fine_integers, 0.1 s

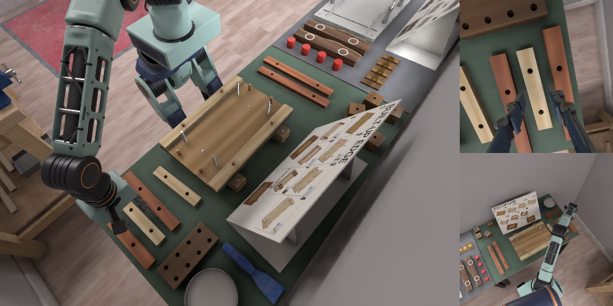R 402 -519 51, 0 0 -100, 2 -100 0, 44. Base. Camera 734 -465 706, -35 34 -87, 75 66 -5
40156,-51916,5115,31392,251,59,4418,0,0,0

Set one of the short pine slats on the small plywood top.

40156,-51916,3215,31398,241,53,4419,1,-25,-1
